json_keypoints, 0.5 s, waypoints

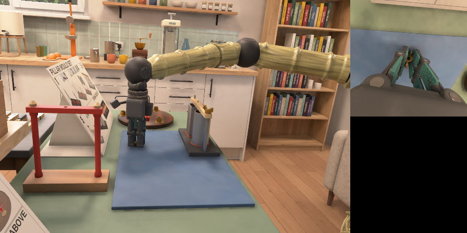R 927 6 30, 0 -1 -100, 6 -100 1, 14. Camera 692 850 378, 13 -95 -28, -99 -15 7
{"arm": {"points": [927.3, 7.1, 149.5, 926.5, 23.2, 29.4, 928.4, -10.7, 29.7]}}

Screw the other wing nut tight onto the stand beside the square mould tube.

{"arm": {"points": [924.2, 3.7, 167.1, 923.8, 13.0, 47.0, 925.0, -7.0, 47.2]}}
